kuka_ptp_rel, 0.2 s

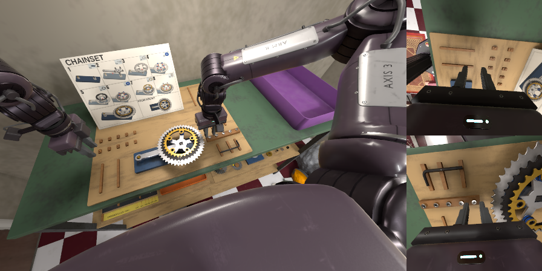R joints 120 37 -125 115 -66 14 -16, 433 -162 911, 0 0 -100, 0 100 0, 23. L joints 127 51 -125 108 -78 19 52, 464 268 970, 0 0 -100, 100 0 0, 30. Torso joints 687. Base. Camera 123 -23 1387, 53 -19 -83, -33 -94 0

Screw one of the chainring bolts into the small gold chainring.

R: PTP_REL {A1 -1.47, A2 -0.19, A3 -0.55, A4 -0.38, A5 0.90, A6 -1.43, A7 -0.17}
L: PTP_REL {A1 -0.02, A2 -0.04, A3 -0.01, A4 -0.05, A5 0.01, A6 0.01, A7 -0.01}
